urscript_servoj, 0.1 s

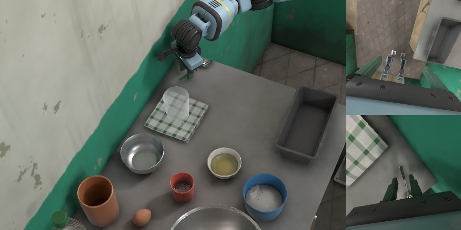R joints 71 66 -31 61 59 -102 12, 449 -680 27, -8 -11 -99, -47 -87 13, 30. L joints 141 6 -89 82 118 -97 78, 431 -33 279, 0 0 -100, 0 -100 0, 110. Torso joints 447. Camera 1504 -47 1501, -48 -33 -81, -46 88 -8
servoj([1.2332, 1.1575, -0.5420, 1.0677, 1.0337, -1.7825, 0.2065]) # right
rq_move(185) # right
servoj([2.4551, 0.1073, -1.5557, 1.4379, 2.0605, -1.6995, 1.3676]) # left
rq_move(0) # left
set_torso([0.447])

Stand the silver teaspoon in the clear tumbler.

servoj([1.1996, 1.1556, -0.5381, 1.0640, 1.0404, -1.7504, 0.2088]) # right
